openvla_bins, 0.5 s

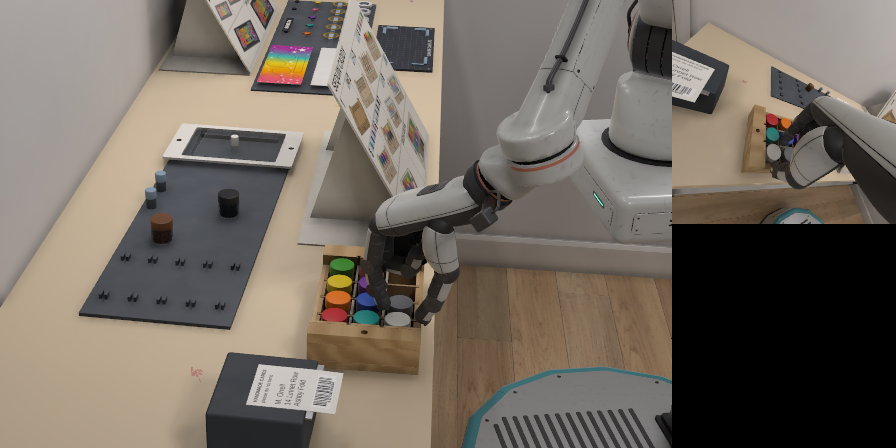R 86 102 1444, -8 87 48, -87 -30 39, 19, tips 21 37 176, 22 94 178, 9 62 99, -14 58 88, -31 56 79. Base. Camera 859, 2 -87 -49

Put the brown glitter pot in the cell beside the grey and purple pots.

128 124 126 128 128 128 33 128 128 128 128 128 128 128 128 131 128 128 130 128 128 131 128 128 128
